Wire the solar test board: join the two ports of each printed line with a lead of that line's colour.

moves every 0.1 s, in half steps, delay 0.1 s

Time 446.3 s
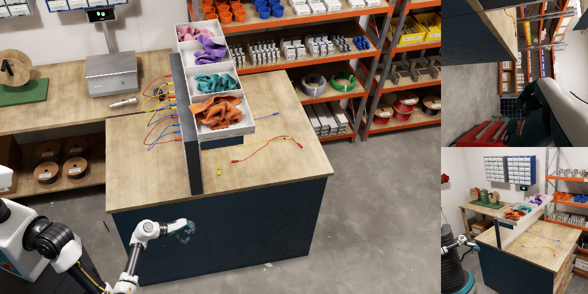C547 R458897488566570472554481582008t518531606i518564607m507544574r490541566l479539559e391877406

B511452523
B511450524
B511448524
B512446525
B512445526
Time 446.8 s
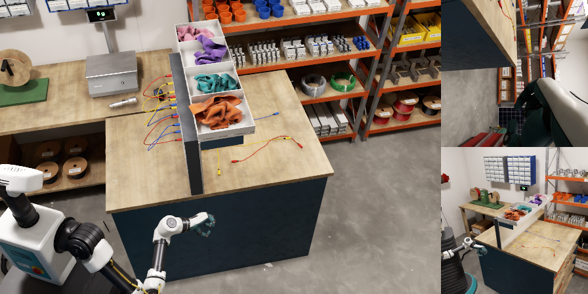C547 R480897496568570478547481586008t518531606i518564607m507544574r490541566l479539559e420877409

B513444526
B513442527
B513441527
B514439529
B514439529
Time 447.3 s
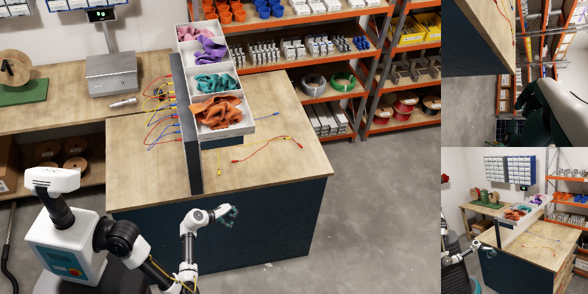C547 R505897508570570485539481590008t518531606i518564607m507544574r490541566l479539559e454877415

B514440529
B514438529
B514437529
B514438529
B514439529
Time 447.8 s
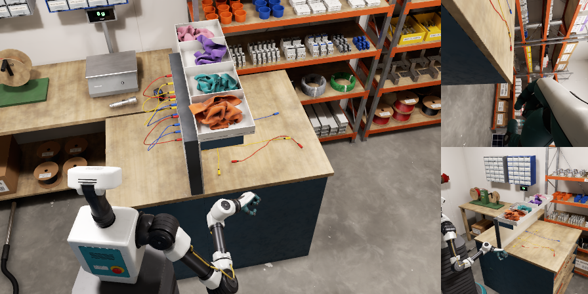C547 R528897522571570492530481594008t518531606i518564607m507544574r490541566l479539559e490877426

B514438530
B514438529
B514438529
B514439529
B514441528
